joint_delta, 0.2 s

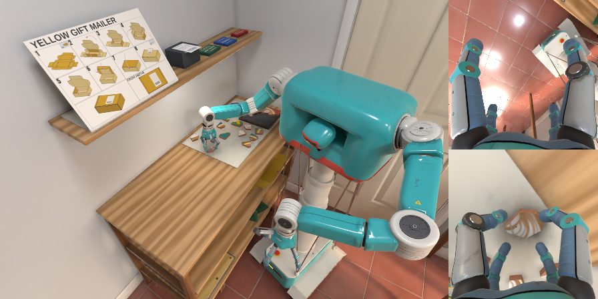R joints -13 39 22 104 41 -102 57, 252 -562 862, -1 0 -100, 37 -93 0, 61, tips 0 -37 123, 37 0 123, 0 37 123, -37 0 123. L joints 71 38 -78 92 -101 79 -23, 462 139 952, 0 0 -100, 0 -100 0, 126, tips 0 73 123, 73 0 123, 0 -73 123, -73 0 123. Torso joints 558. Base. Camera 851 364 1797, -45 -60 -66, -77 63 -5

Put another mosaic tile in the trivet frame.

R507502492490500509504500t500500500i500500500m500500500r500500500 L501500500500501501500500 B500500500
